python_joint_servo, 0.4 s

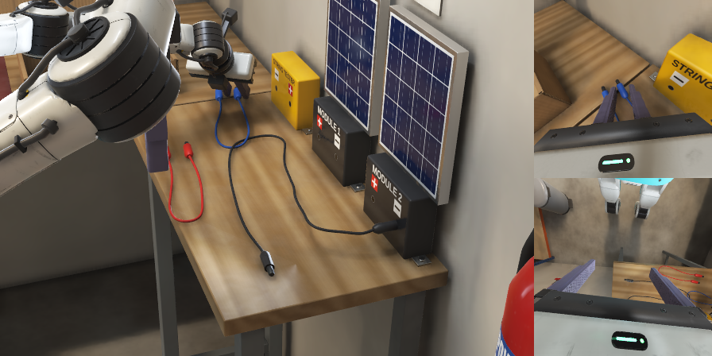R joints 121 12 -87 91 -60 98 -98, 373 3 285, 0 0 -100, 0 100 0, 128. L joints 72 48 -82 44 -139 56 73, 648 657 22, 37 61 -70, 86 -52 0, 30. Torso joints 361. Camera 260 -918 767, 24 83 -51, 96 -27 1
right.servo_j([2.105, 0.213, -1.526, 1.594, -1.041, 1.706, -1.712])
right.gripper.move(0.128)
left.servo_j([1.256, 0.833, -1.430, 0.763, -2.422, 0.986, 1.271])
left.gripper.move(0.030)
torso.move(0.361)

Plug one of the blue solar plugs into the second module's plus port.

left.servo_j([1.249, 0.828, -1.431, 0.753, -2.424, 0.975, 1.275])
left.gripper.move(0.000)
